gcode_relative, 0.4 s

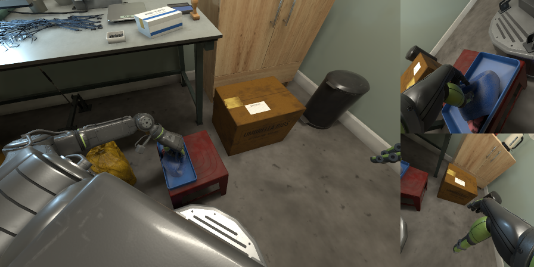R 343 -251 686, 0 0 -100, 91 41 0, 96, tips 15 -12 123, 21 106 124, 4 106 125, -13 107 122, -28 104 102. L 345 296 342, -1 -1 -100, -33 94 0, 6, tips 16 -34 123, 16 -67 124, 7 -43 68, -10 -40 60, -21 -40 54. Camera 85 34 982, 53 28 -80, 46 -89 0

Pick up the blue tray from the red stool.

T2 G91 G1 X0.7 Y1.2 Z61.7 A0.0 B-0.2 C0.0 S20.8
T2 M100 (thumb) -1.1 12.0 1.1
T2 M100 (index) -1.0 -4.2 1.1
T2 M100 (middle) 0.0 -0.2 5.8
T2 M100 (ring) 0.1 0.4 6.4
T2 M100 (little) -0.4 1.2 5.4
